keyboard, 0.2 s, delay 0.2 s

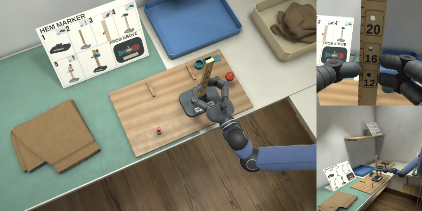R 184 1262 624, -43 1 90, 90 -1 43, 25, tips 0 -24 158, 15 24 160, -15 23 160. Base. Camera 1441, 0 92 38, 100 0 0

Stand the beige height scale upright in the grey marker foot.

> d1 f5 x15
